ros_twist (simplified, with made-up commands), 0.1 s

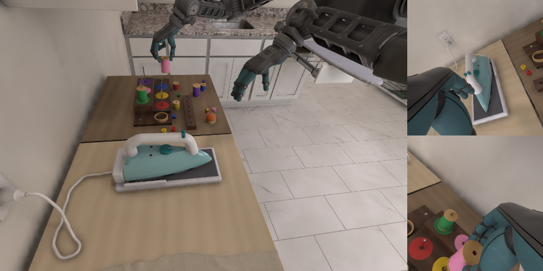R 547 -356 210, 0 0 -100, 100 -9 0, 33, tips 15 22 124, 23 71 125, 6 70 125, -10 43 56. L 395 60 254, 0 0 -100, -100 0 0, 96, tips 15 12 123, 21 -106 124, 4 -106 125, -13 -107 122. Base. Camera 778 494 567, -34 -65 -68, -91 42 6

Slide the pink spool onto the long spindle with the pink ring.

right_twist: {linear: {x: 0.213, y: -0.063, z: -0.008}, angular: {x: 0.00, y: 0.00, z: 0.00}}
right_gripper: {position: 0.018}
right_thumb: {thumb_x: 0.000, thumb_y: 0.010, thumb_z: 0.001}
right_index: {index_x: 0.004, index_y: -0.010, index_z: 0.000}
right_middle: {middle_x: 0.000, middle_y: 0.000, middle_z: 0.000}
right_ring: {ring_x: 0.000, ring_y: 0.000, ring_z: 0.000}
left_twist: {linear: {x: 0.000, y: 0.000, z: 0.000}, angular: {x: 0.00, y: 0.00, z: 0.00}}
left_gripper: {position: 0.096}
left_thumb: {thumb_x: 0.000, thumb_y: 0.000, thumb_z: 0.000}
left_index: {index_x: 0.000, index_y: 0.000, index_z: 0.000}
left_middle: {middle_x: 0.000, middle_y: 0.000, middle_z: 0.000}
left_ring: {ring_x: 0.000, ring_y: 0.000, ring_z: 0.000}
cmd_vel: {linear: {x: 0.000, y: 0.000}, angular: {z: 0.00}}
